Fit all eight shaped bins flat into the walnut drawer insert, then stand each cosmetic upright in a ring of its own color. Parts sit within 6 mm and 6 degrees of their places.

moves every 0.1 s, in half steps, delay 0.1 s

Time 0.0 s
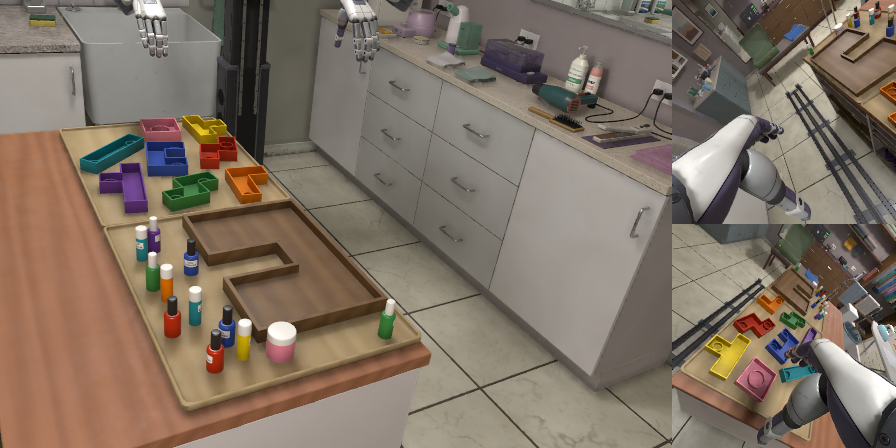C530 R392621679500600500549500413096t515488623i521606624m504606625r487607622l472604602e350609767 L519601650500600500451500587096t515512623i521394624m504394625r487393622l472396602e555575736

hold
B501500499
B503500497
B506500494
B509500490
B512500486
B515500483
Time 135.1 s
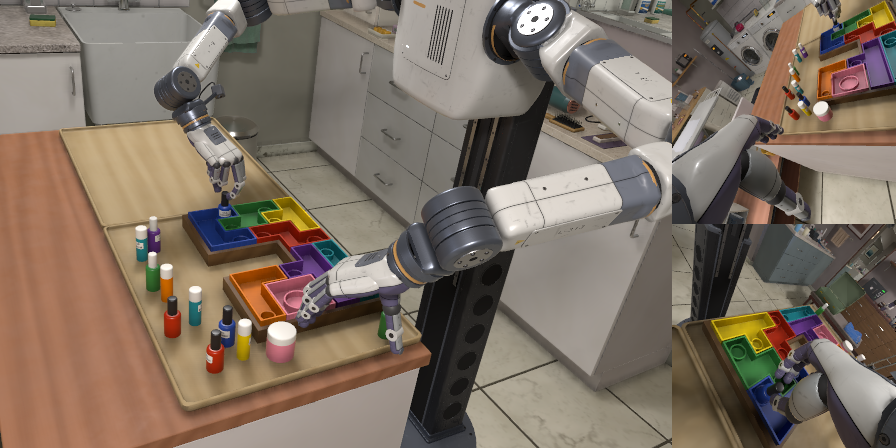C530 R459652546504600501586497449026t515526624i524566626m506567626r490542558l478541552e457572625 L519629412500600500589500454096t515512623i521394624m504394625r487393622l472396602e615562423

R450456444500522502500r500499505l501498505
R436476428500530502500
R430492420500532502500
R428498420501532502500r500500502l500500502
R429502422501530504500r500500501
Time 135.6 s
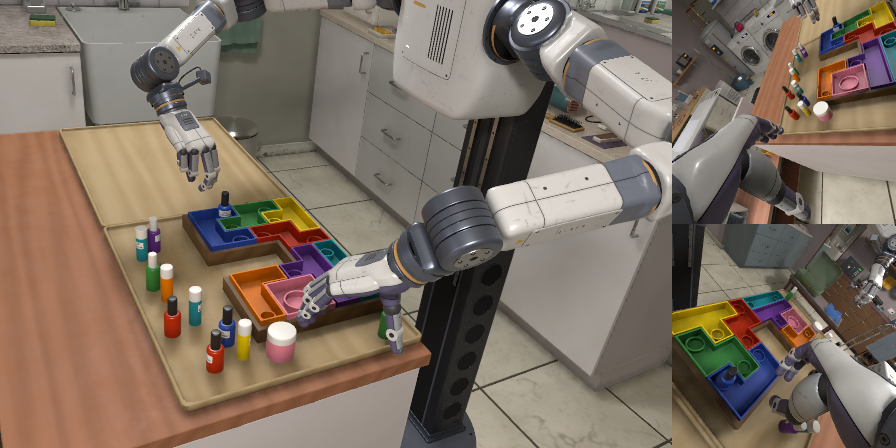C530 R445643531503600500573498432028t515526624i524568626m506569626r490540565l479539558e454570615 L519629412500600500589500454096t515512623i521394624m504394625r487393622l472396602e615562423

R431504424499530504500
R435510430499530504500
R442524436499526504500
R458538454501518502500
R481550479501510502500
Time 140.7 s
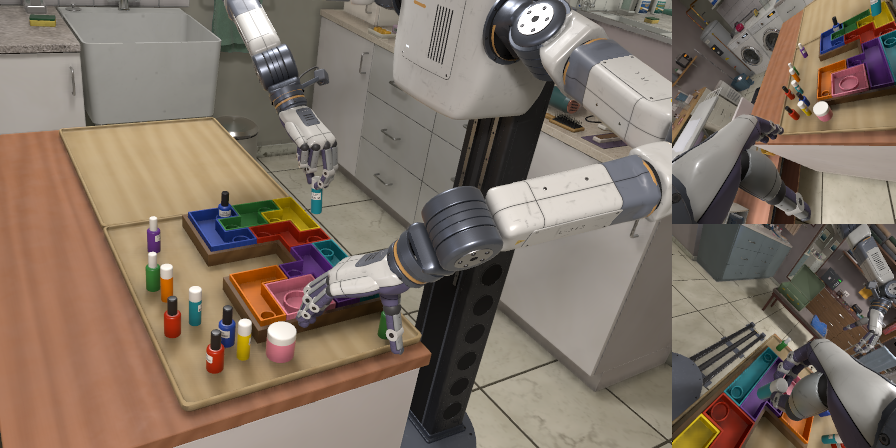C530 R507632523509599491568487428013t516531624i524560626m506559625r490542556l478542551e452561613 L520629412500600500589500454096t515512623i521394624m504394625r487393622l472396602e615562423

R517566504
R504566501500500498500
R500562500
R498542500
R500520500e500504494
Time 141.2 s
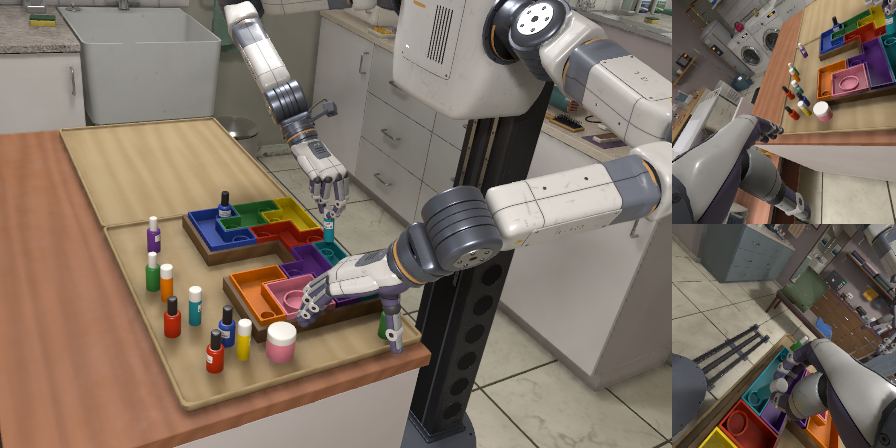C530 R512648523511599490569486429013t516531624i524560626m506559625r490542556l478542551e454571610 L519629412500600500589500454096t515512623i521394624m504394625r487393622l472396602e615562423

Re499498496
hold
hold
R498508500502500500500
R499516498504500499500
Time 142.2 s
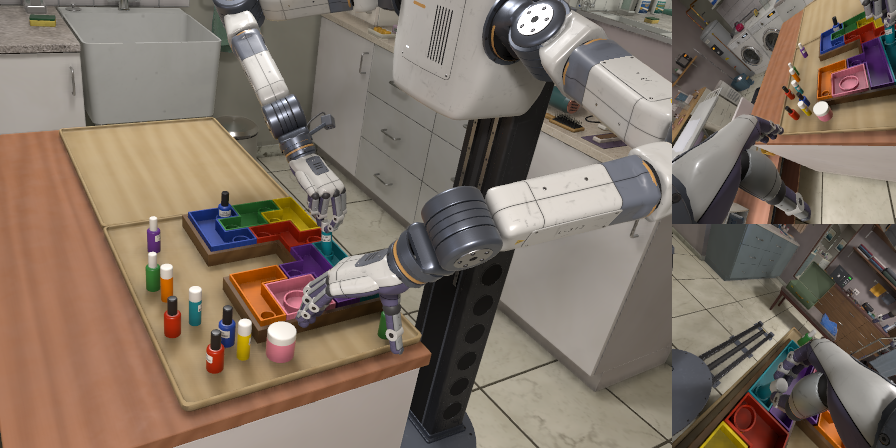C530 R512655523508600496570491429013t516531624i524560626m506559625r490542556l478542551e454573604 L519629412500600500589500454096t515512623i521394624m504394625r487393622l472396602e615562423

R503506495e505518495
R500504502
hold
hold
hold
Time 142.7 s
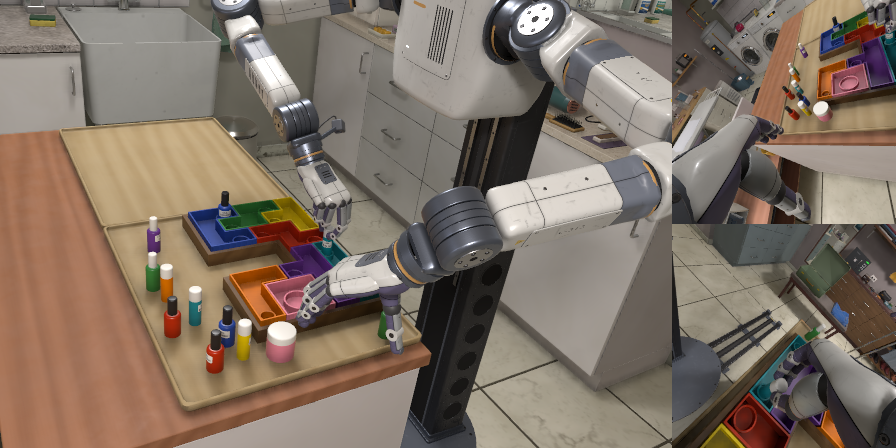C530 R513657522501600502570501429013t516531624i524560626m506559625r490542556l478542551e455575599 L519629412500600500589500454096t515512623i521394624m504394625r487393622l472396602e615562423

hold
hold
R500498500t500507498i499496499m500497499
R498496500t501500500i500499500m500499500
R500494500t500498500i500502500m500502500
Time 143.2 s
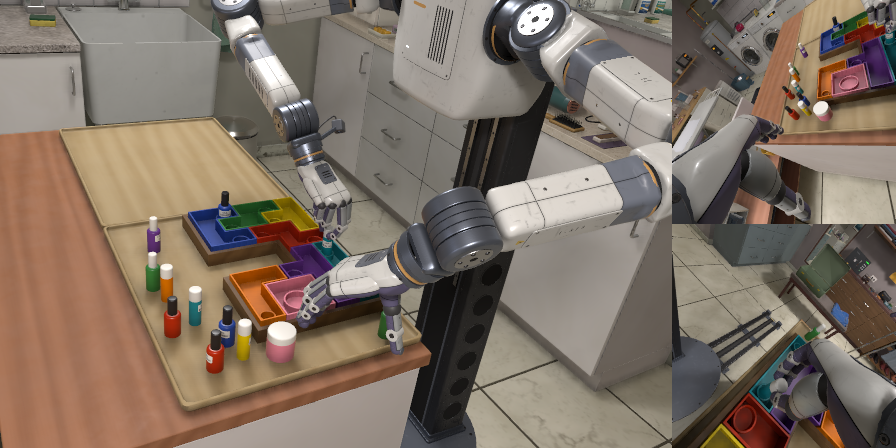C530 R513657522501600502570501429013t516531624i524560626m506559625r490542556l478542551e455575600 L519629412500600500589500454096t515512623i521394624m504394625r487393622l472396602e615562423

R500490500t500496500i500504500m500504500
R498472500500502500500t500496500i500505500m500505500
R491454496500504500500m500504500
R459454483500516500500t499500500i500503500m500504500r500499502l501498502
R424466468500530500500r500498506l501498505e494472517
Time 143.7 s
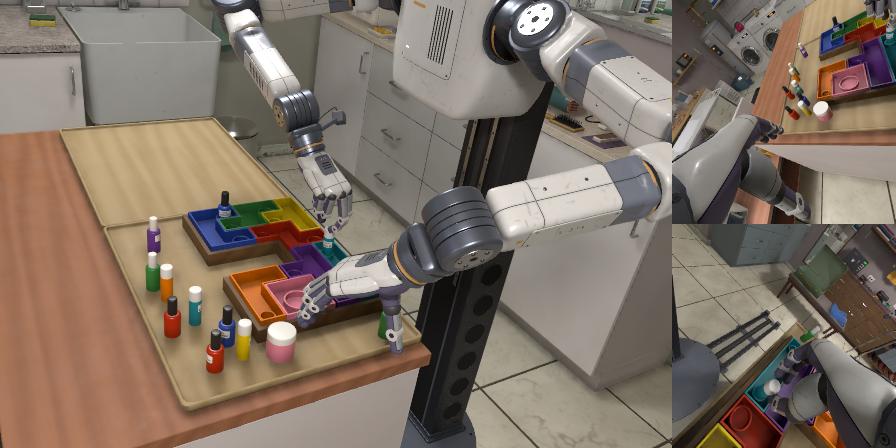C530 R513651521501600502569500428023t516526625i524565626m506564626r490542556l478542551e454572601 L519629412500600500589500454096t515512623i521394624m504394625r487393622l472396602e615562423

R405482459500538500500r500500505l500499504e497482514
R400494456500538500500r500499504l500499503e498490508
R400500456500538500500i500499500r500500502l500500502e500498502
R398500453498540501500r500500502e505522505
R401498452498540501500r500500502l500500502e521576516
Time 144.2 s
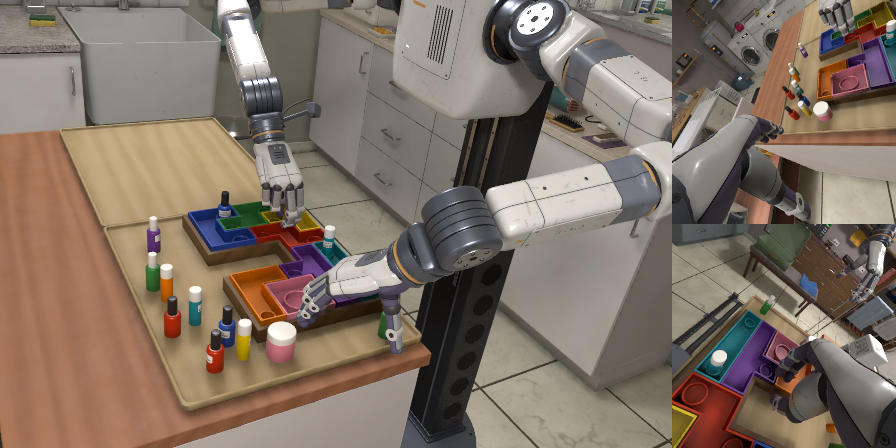C530 R489646511502600502543501410025t515527625i524567626m506566626r490540562l478540556e453568604 L519629412500600500589500454096t515512623i521394624m504394625r487393622l472396602e615562423

R400500456500538502500r500500502e537612516
R397502459500540502500r500500502l500500502e548618500
R397502457499540504500r500500502e551604480
R398502455499540504500e552590460
R400502456500540502500l501500501e547572444
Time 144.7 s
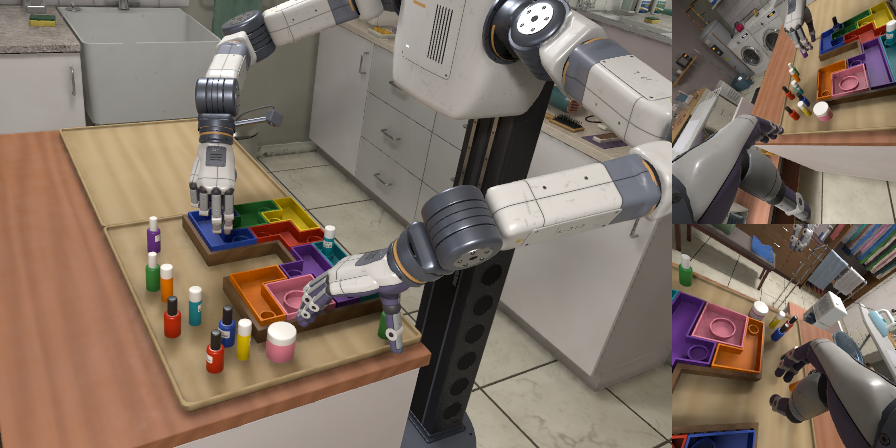C530 R461646498501600500507500400024t515527625i524566626m506566626r490541565l478540558e462592604 L519629412500600500589500454096t515512623i521394624m504394625r487393622l472396602e615562423

R406508457501538502500e542554434
R415514462501534502500e536534433
R437526471500526502500l500499501e526520449
R461536482499516504500
R484526492
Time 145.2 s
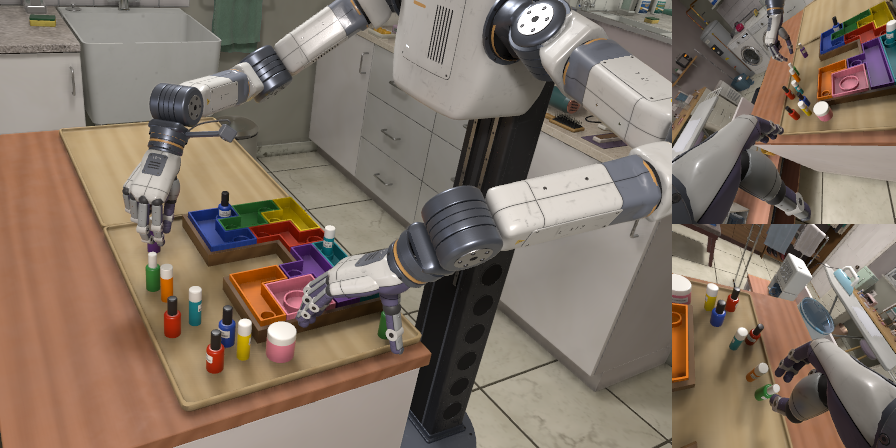C530 R438649488502600500476500403024t515527625i524566626m506566626r490541566l479539559e472604588 L519629412500600500589500454096t515512623i521394624m504394625r487393622l472396602e615562423

hold
R500500500
hold
R500502500
R500514498
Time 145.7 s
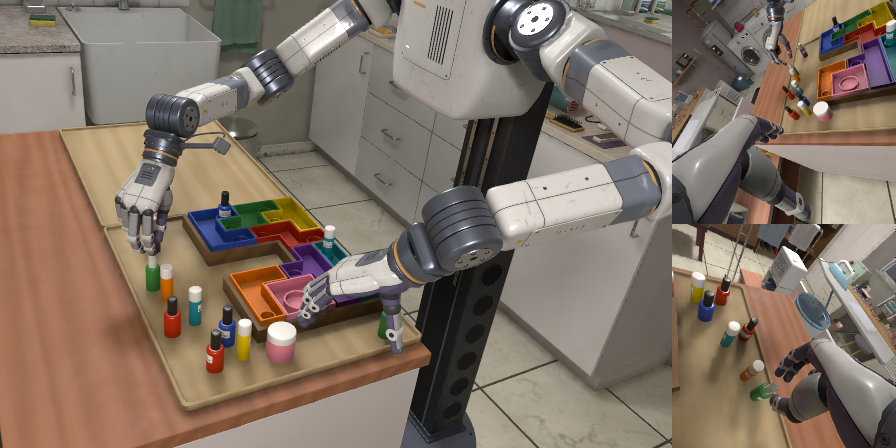C530 R436652487500600500473500404024t515527625i524566626m506566626r490540566l478539560e473605586 L519629412500600500589500454096t515512623i521394624m504394625r487393622l472396602e615562423

R498526500
R500532500
R500530500
R500518498
R500506500
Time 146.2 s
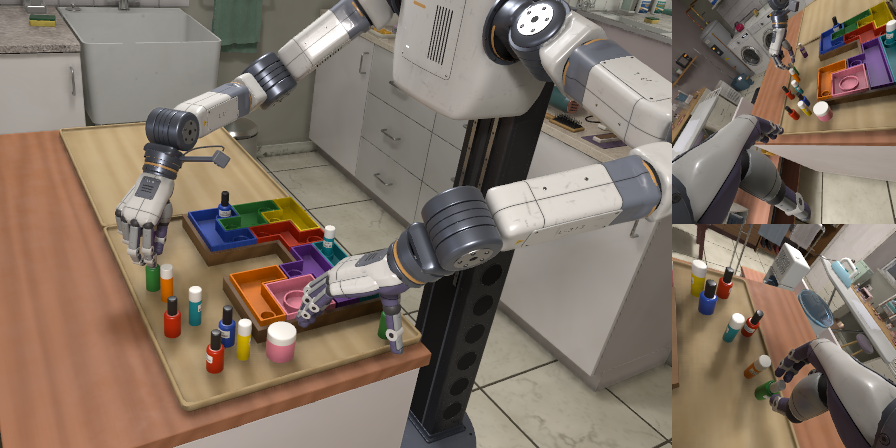C530 R436659487500600500473500404024t515527625i524566626m506566626r490540566l478539560e474607586 L519629412500600500589500454096t515512623i521394624m504394625r487393622l472396602e615562423

hold
hold
Rt500506500i500494500m500494500
hold
Ri500493500m500494500
Rt500505500i500493500m500494500
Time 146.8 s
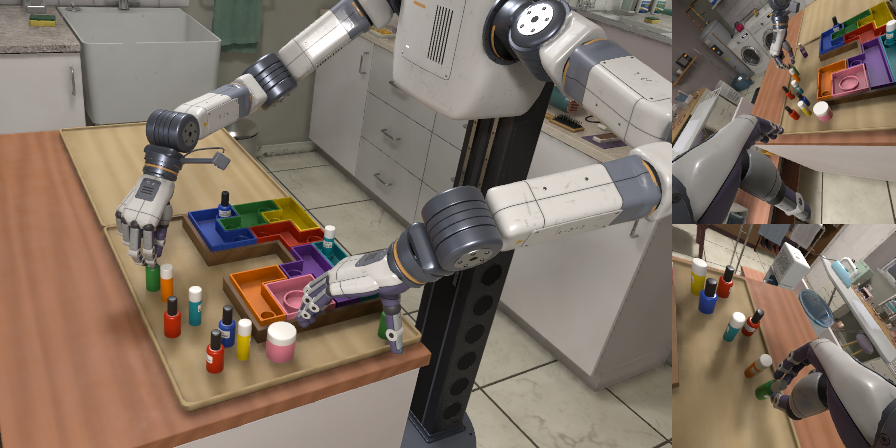C530 R436659487500600500473500404014t515532625i524561626m506561626r490540566l478539560e475607585 L519629412500600500589500454096t515512623i521394624m504394625r487393622l472396602e615562423

Rt500505500i500493500m500494500
Rt500505500m500494500
Rt500503499i499496499m500498499
Rt501509497i498495498m500497498r500500499l501501499
Rt502514495i498493497m499495496r500500497l501500497
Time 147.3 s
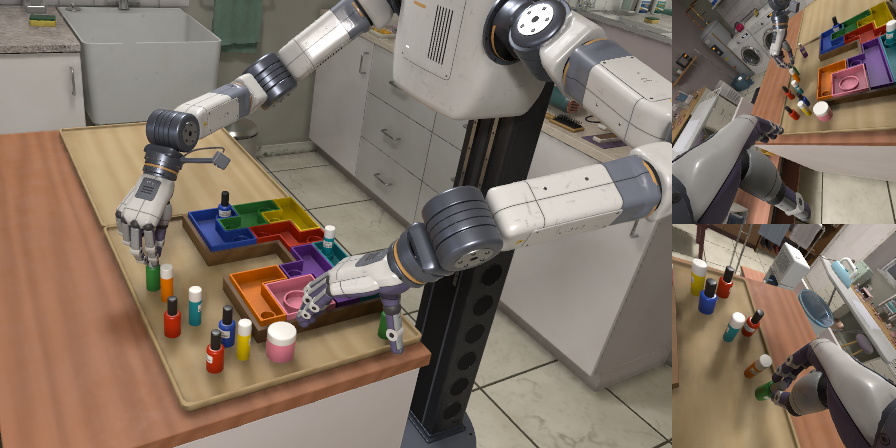C530 R436659487500600500473500404008t515533625i525556626m507557626r490540566l478539560e475607585 L519629412500600500589500454096t515512623i521394624m504394625r487393622l472396602e615562423

Rt502517494i498492496m499493496
R500496500r500500497l501500497
R500476500i498491497m500492497r500500497l501500497
R500452500
R504430507i498490497r500500497l500500498e495498511
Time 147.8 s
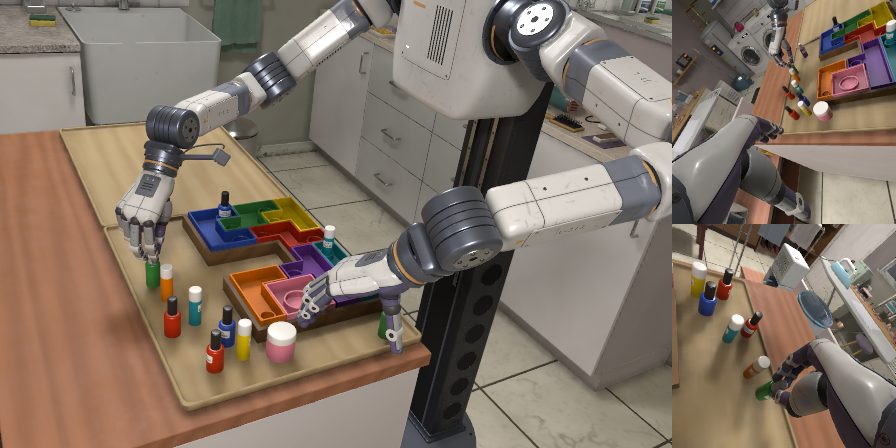C530 R436656487500600500473500404006t515536624i525556626m506557626r490540561l480539556e474607586 L519629412500600500589500454096t515512623i521394624m504394625r487393622l472396602e615562423

R513422522r500500497l500500498e511514515
R530438551498500500500e529540540
R544466577496502501500r500501498l500501498e544554569
R553490592494502500500e552556586
R554498594494500500500e553546590
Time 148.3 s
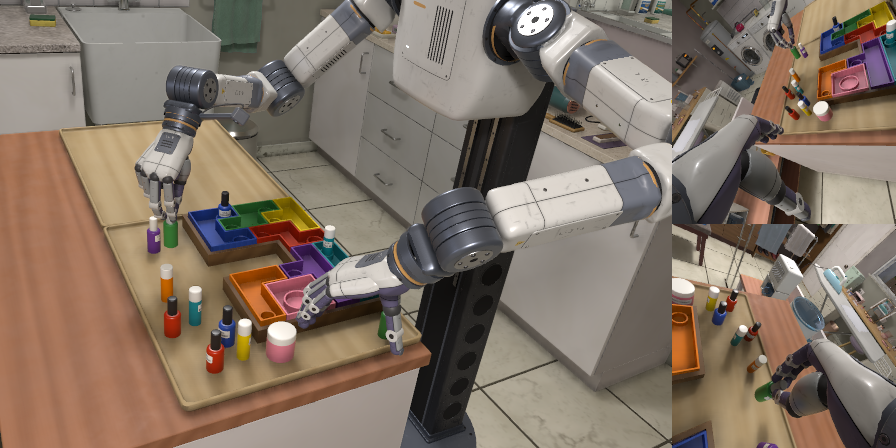C530 R443641499499600497472497404006t515535624i525555626m507556626r491541558l479540553e479613595 L519629412500600500589501454096t515512623i521394624m504394625r487393622l472396602e615562423

R554504594496498501500r499501499l500501499e557540591
R555502592494498500500e573542579
R555502591494500500500e595546564
R554506588496500501500r500501499l500501499e607544548
R549514583496500501500e612536539
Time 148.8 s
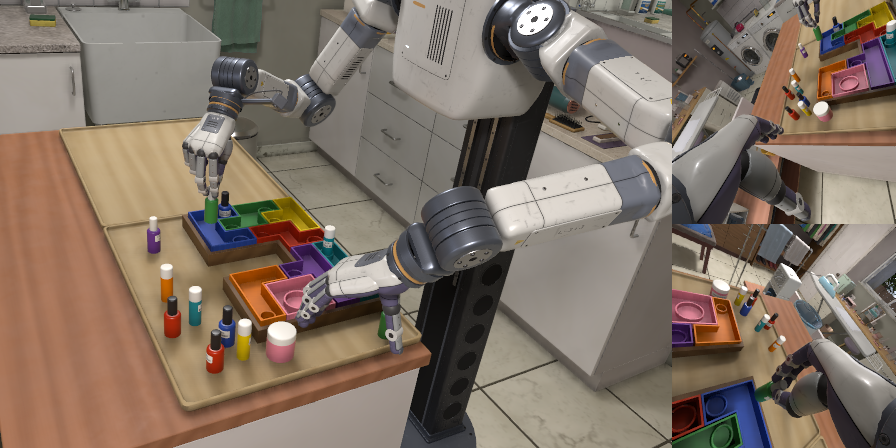C530 R457641524497599490472490404006t515535624i525555626m507556626r490542557l478541552e498625617 L519629412500600500589500454096t515512623i521394624m504394625r487393622l472396602e615562423

R541524573496500501500e593520547
R529536549
R512544524
R502530507
hold
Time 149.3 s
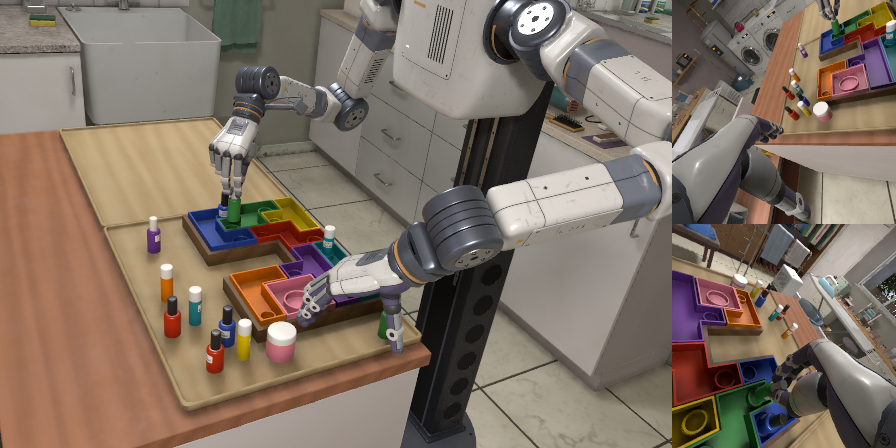C530 R465649538497599488472488405006t515535624i525555626m507556626r490542556l478542551e519630627 L519629412500600500589500454096t515512623i521394624m504394625r487393622l472396602e615562423

hold
hold
R500510498495498503500
R500520498491498504500
R501518502
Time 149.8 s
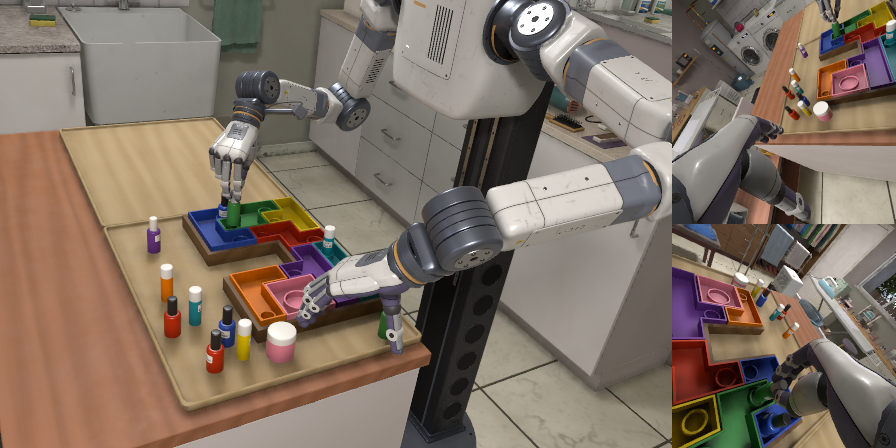C530 R465651538495599486473485405006t515535624i525555626m507556626r490542556l478542551e520630628 L519629412500600500589500454096t515512623i521394624m504394625r487393622l472396602e615562423

R501510502
R501506502
R500506500
R496510491511500497500
R494514482522500493500t503515495m499492496r500501499
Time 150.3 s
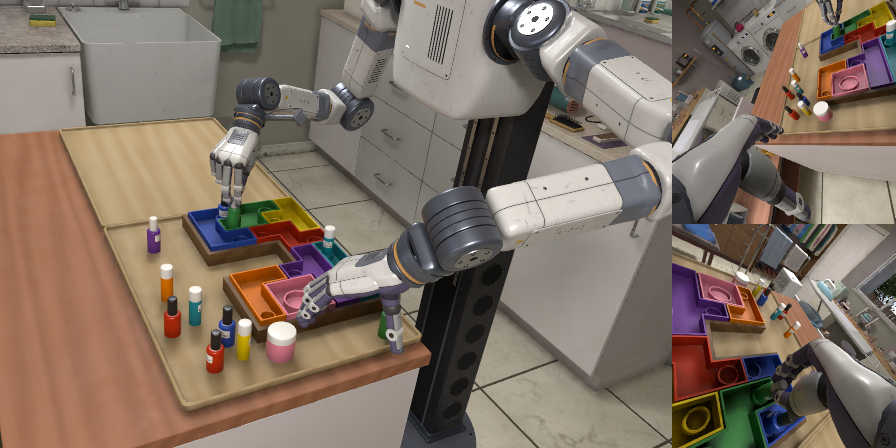C530 R465654538495599485474484405006t515535624i525555626m507556626r490542556l478542551e522630629 L519629412500600500589500454096t515512623i521394624m504394625r487393622l472396602e615562423

R496512484518500494500
R500508494
hold
R501500502500500500500
hold
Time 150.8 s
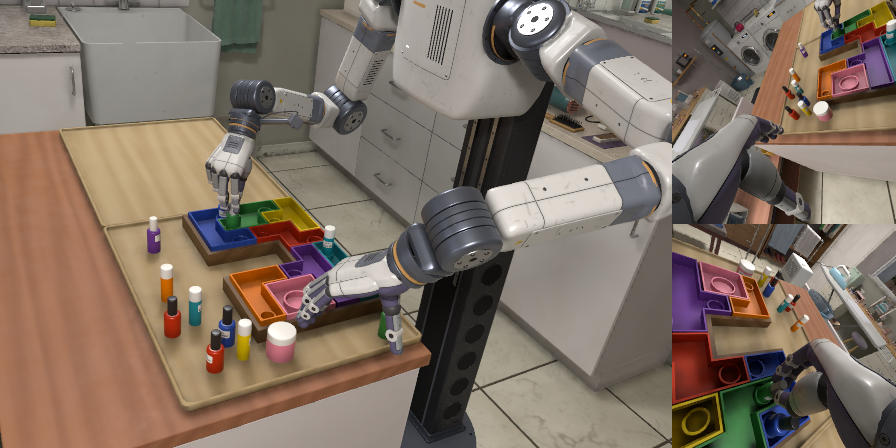C530 R465656536498600495473495404005t515535624i525555626m506556625r490543555l478542551e518631624 L519629412500600500589500454096t515512623i521394624m504394625r487393622l472396602e615562423

hold
R499498498t502512497i497493498m500495498
Rt501504499i499498499m500498499
R500496500t500499500i500501500m500501500
R500490500t500497500i501503500m500503500
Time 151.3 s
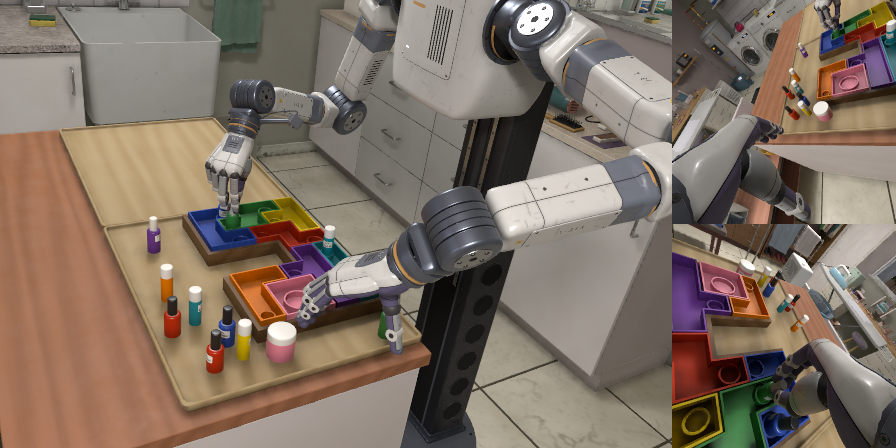C530 R464656536499600495473495404007t515534625i525556626m506556626r490543555l478542551e517631624 L519629412500600500589500454096t515512623i521394624m504394625r487393622l472396602e615562423

R500472500t500495500i500505500m500505500
R497456497t500491499i500513499m500511499r500498504l500498504
R472452487502494500500t500494500i499509499m500508500r500499503l500499503
R443456471502488499500t500497500i499505499r500498507l501498506
R421472461504484499500t500501500r500499504
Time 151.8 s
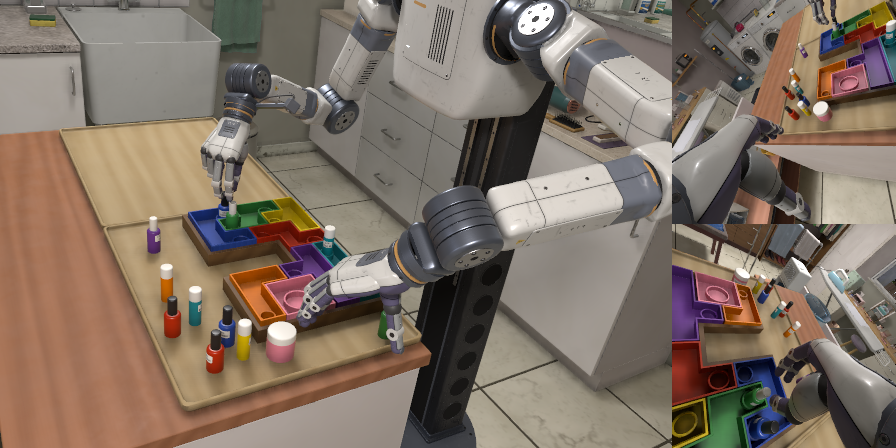C530 R461647534498600496476495403026t515526624i525567625m506566625r490542559l478540554e512630621 L520629412500600500589500454096t515512623i521394624m504394625r487393622l472396602e615562423

R409488454504482499500l500500503
R409498454502482499500t500501500r500500502l500500502
R412502457502482500500r500500502l500500502
R420510459502482500500
R431520464502486500500r500500502
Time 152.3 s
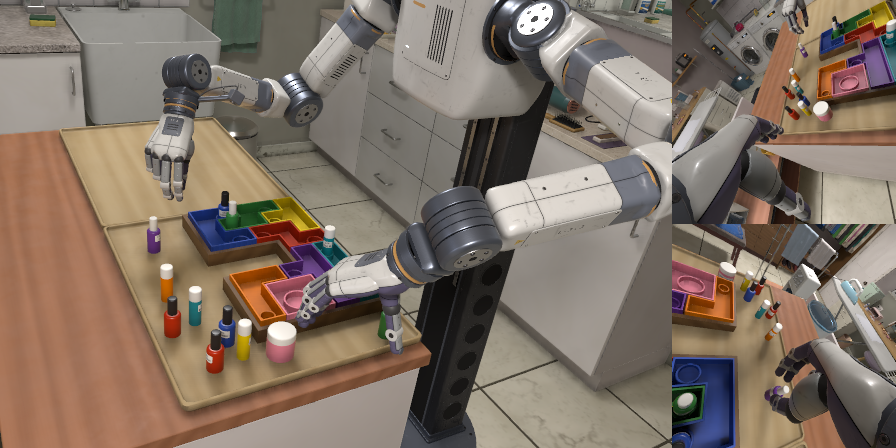C530 R437645522500600499493499400025t515527624i524567625m506567626r490541564l478539558e490622605 L519629412500600500589500454096t515512623i521394624m504394625r487393622l472396602e615562423

R452534477502492500500
R478542490r500500502l500500501
R494528499500498502500
hold
R502500500
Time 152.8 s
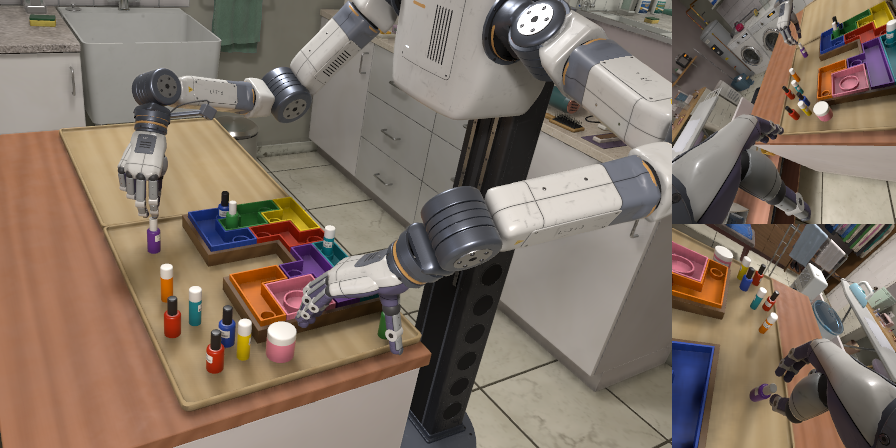C530 R429652518500600500499500400025t515527624i524567625m506567626r490541566l478539560e483617597 L519629412500600500589500454096t515512623i521394624m504394625r487393622l472396602e615562423

hold
R500504500
R500514500
R500526502500502498500
R500532500
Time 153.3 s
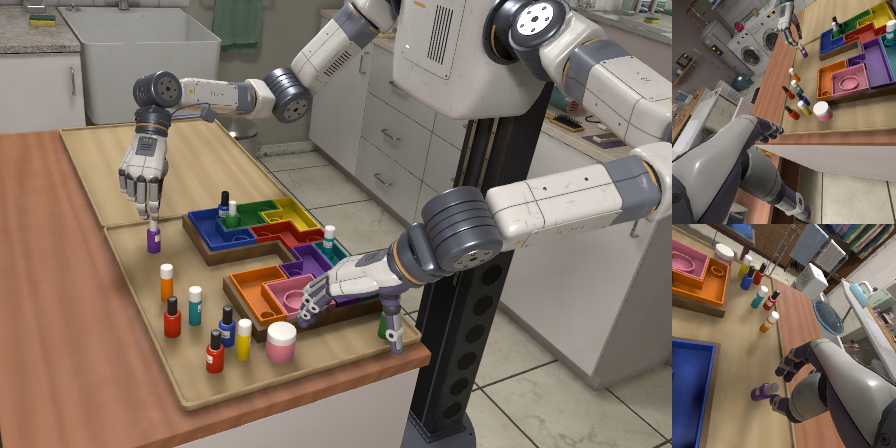C530 R429653518500600500499500400025t515527624i524567625m506567626r490541566l478539560e484617598 L519629412500600500589500454096t515512623i521394624m504394625r487393622l472396602e615562423

R500532500
R500520500
R500508500
hold
hold
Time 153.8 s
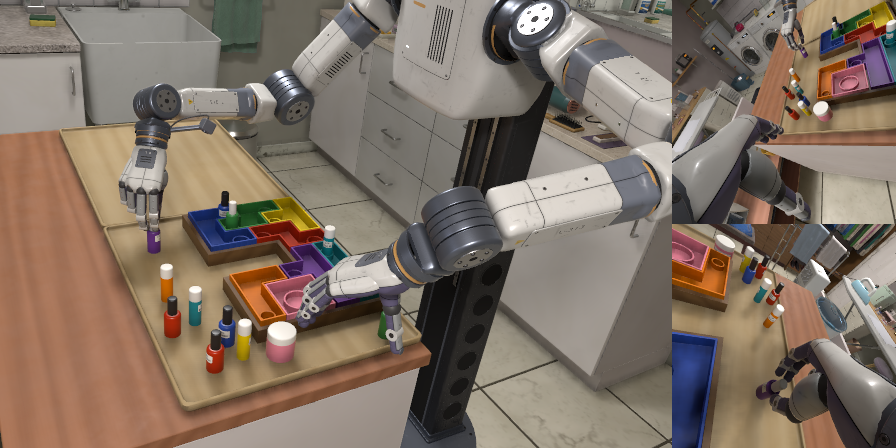C530 R429659518501600500498500400025t515527624i524567625m506567626r490541566l478539560e485618597 L519629412500600500589500454096t515512623i521394624m504394625r487393622l472396602e615562423

Rt500505500i500496500m500495500
hold
Rt500505500i500496500m500494500
Rt500505500i500495500m500494500
Rt500504500m500494500
Rt500504500i500495500m500494500
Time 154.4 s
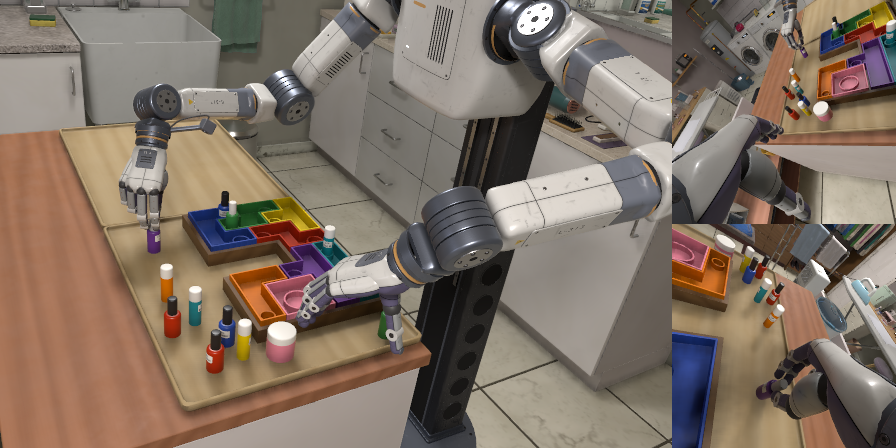C530 R429659518500600500498500400013t515533624i524562625m506560626r490541566l478539560e485618597 L519629412500600500589500454096t515512623i521394624m504394625r487393622l472396602e615562423

Rt500500499i500495500m500499499
Ri499495500
R500500500t500505499i499499500m500497499
Rt501511498i499498499m500494499r500500498l501500498
R500496500r500500497
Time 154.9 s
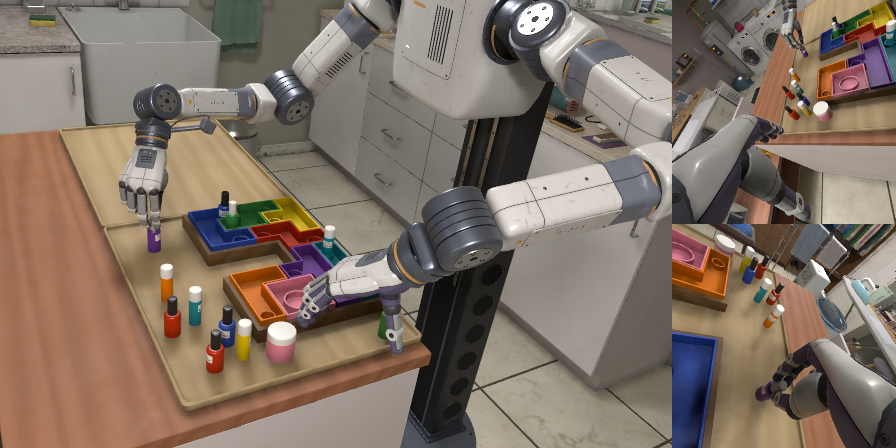C530 R429659518500600500498500400009t515533624i524557626m506557625r490541566l478539560e485618597 L519629412500600500589500454096t515512623i521394624m504394625r487393622l472396602e615562423

R500476500t501512496i499496498m500494497l501500497
R502452499r500500497
R511430497m499493496r500500497l501500497
R526420494
R557440488498500500500i499495498r500500497l500500498
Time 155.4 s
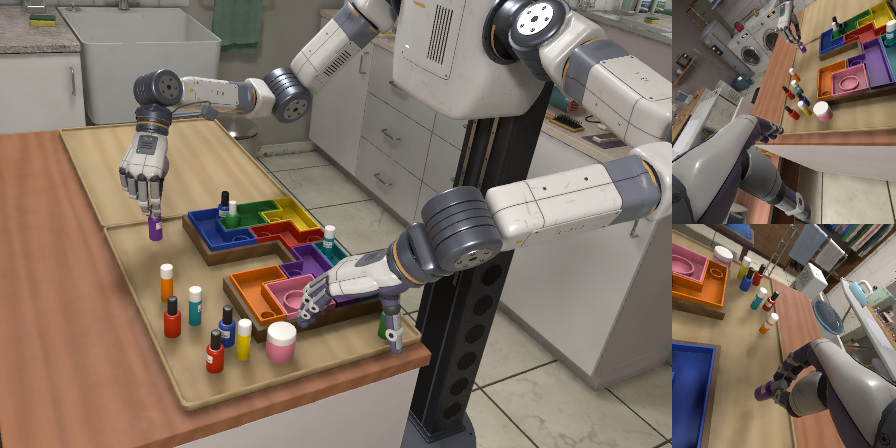C530 R430650518500600500498500400007t515535624i524558625m507557626r490541562l479539556e483617598 L519629412500600500589500454096t515512623i521394624m504394625r487393622l472396602e615562423

R588468479496500501500t501513496i499494498m500493497l500500498
R605490477494500499500t501514496m500492497r499500497l500500498
R607496476494498499500i499493498l500501498
R605500475496500499500m499492496r500501498l500501498
R605502475496500501500r500501498
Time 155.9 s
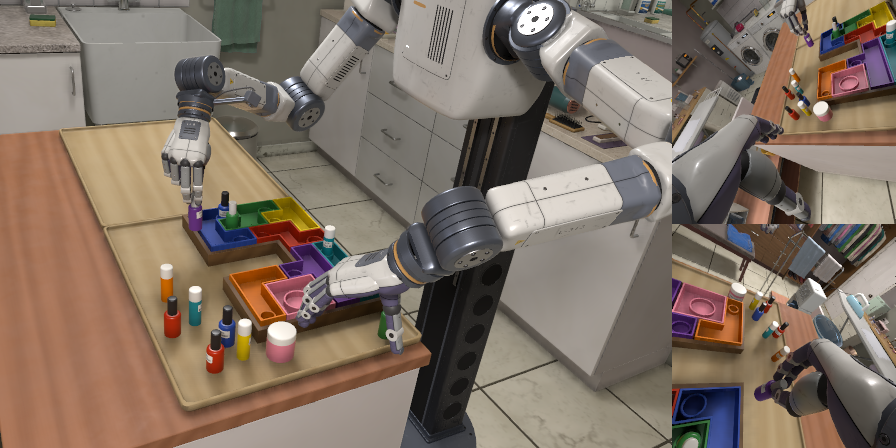C530 R452641513500600496498496400006t516536624i524558625m506556626r490540558l479540553e492624601 L519629412500600500589500454096t515512623i521394624m504394625r487393622l472396602e615562423

R605502475494500500500
R607500476494500499500t500512496i498494498m500493497r500501499l500501499
R605500475494500499500t500509497i499495498m501494498
R601504476r500502499
R594512479496498499500m500494497
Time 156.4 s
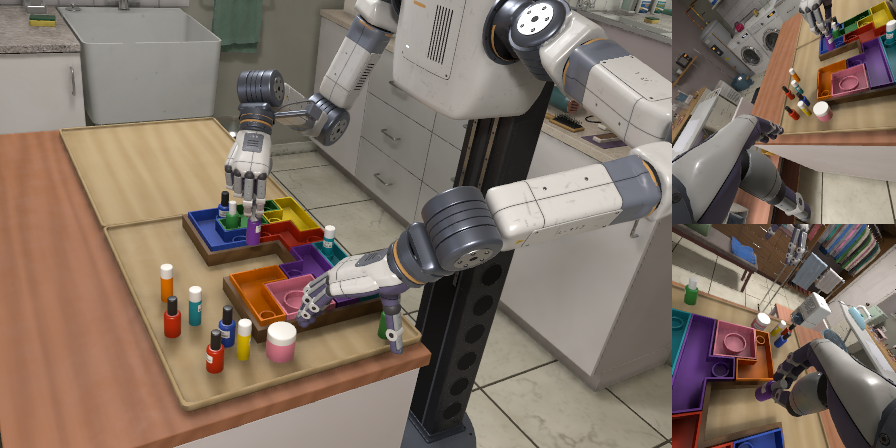C530 R481641506500600491498491400006t515536624i524558625m506556625r490542556l478541551e508631601 L519629412500600500589500454096t515512623i521394624m504394625r487393622l472396602e615562423

R585520481496498499500t500510497i499496499
R555534487496500499500
R526540494
R508530500t500511496
Rt500512496i498495498
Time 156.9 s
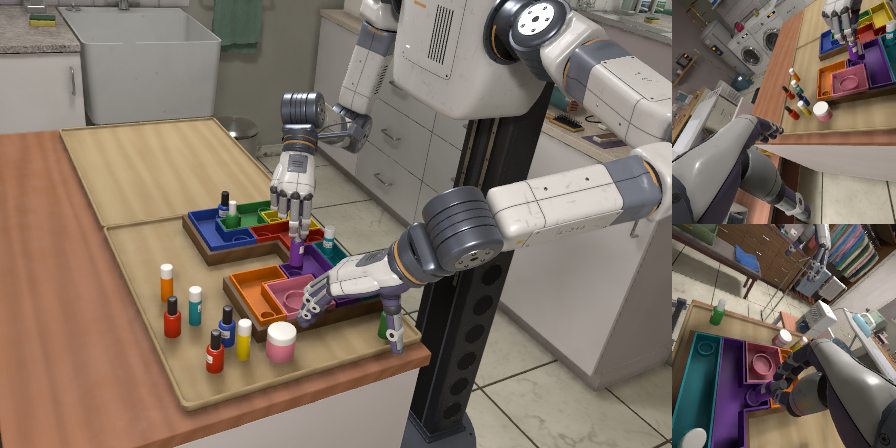C530 R499648501500599488498488401006t515535625i524558625m506556625r490543556l478541551e521634602 L520629412500600500589500454096t515512623i521394624m504394625r487393622l472396602e615562423

Rm500494497
Rm500493497
R500500500
R500510500496500501500t500512496i499494498
R500518502491500502500m499493496
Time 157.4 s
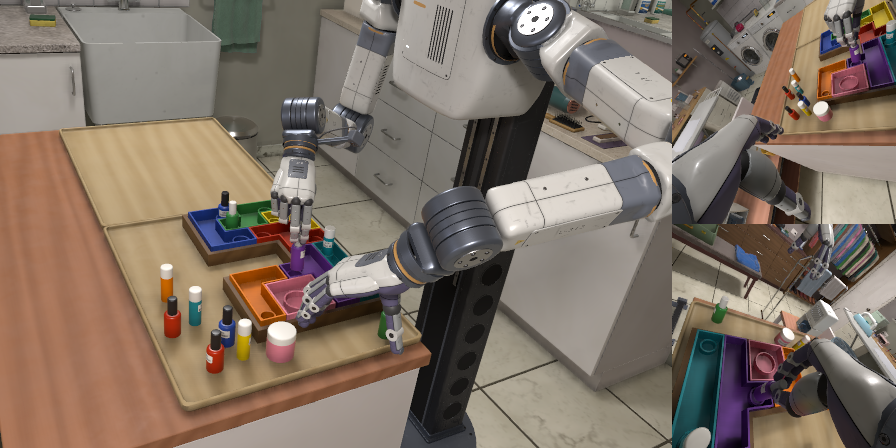C530 R499650502500599488498488401006t515536624i523558625m506556626r490543556l478541551e522635603 L519629412500600500589500454096t515512623i521394624m504394625r487393622l472396602e615562423

R499516504491500502500t500513496m499492496
R500508502
R501506502
R500506500502500500500
R500510492515500500500t500514495
